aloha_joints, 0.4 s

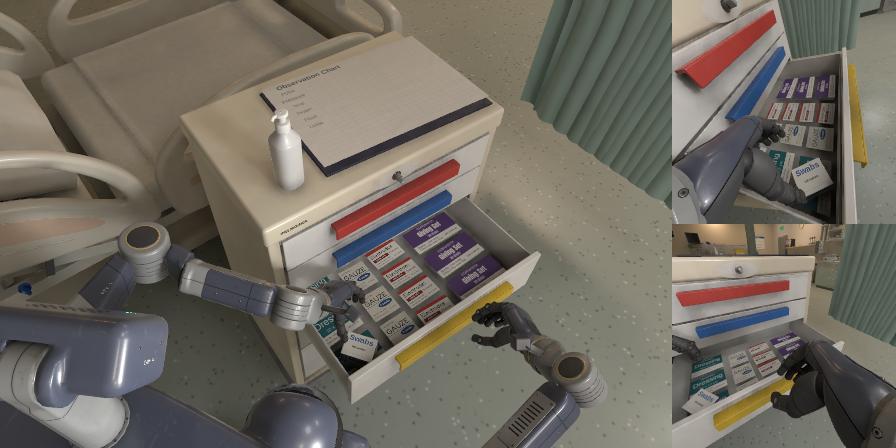R joints 93 58 -54 72 99 -86 -18, 419 -494 243, 13 61 -78, 99 -6 11, 26, tips 15 26 125, 21 67 126, 4 68 125, -12 68 122, -27 71 109. L joints -13 81 -93 82 43 -70 102, 423 -232 188, -5 -30 -95, -99 16 0, 84, tips 14 3 125, 21 -96 125, 4 -97 125, -12 -97 122, -28 -97 106. Torso joints 436. Camera -81 -311 1165, 61 13 -78, 19 -98 -2
[-0.233, 1.415, -1.629, 1.436, 0.746, -1.229, 1.775, 0.88, 0.014, 0.003, 0.125, 0.021, -0.096, 0.125, 0.004, -0.097, 0.125, -0.012, -0.097, 0.122, -0.028, -0.097, 0.106, 1.619, 1.012, -0.936, 1.250, 1.722, -1.502, -0.308, 0.27, 0.015, 0.026, 0.125, 0.021, 0.067, 0.126, 0.004, 0.068, 0.125, -0.012, 0.068, 0.122, -0.027, 0.071, 0.109, 0.436]

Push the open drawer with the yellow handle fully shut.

[-0.163, 1.421, -1.598, 1.532, 0.756, -1.224, 1.801, 0.88, 0.015, 0.002, 0.125, 0.021, -0.096, 0.126, 0.004, -0.097, 0.125, -0.012, -0.097, 0.122, -0.028, -0.097, 0.106, 1.515, 0.862, -0.888, 0.883, 1.847, -1.479, -0.715, 0.19, 0.015, 0.029, 0.124, 0.021, 0.065, 0.125, 0.004, 0.065, 0.124, -0.012, 0.066, 0.122, -0.027, 0.068, 0.109, 0.437]
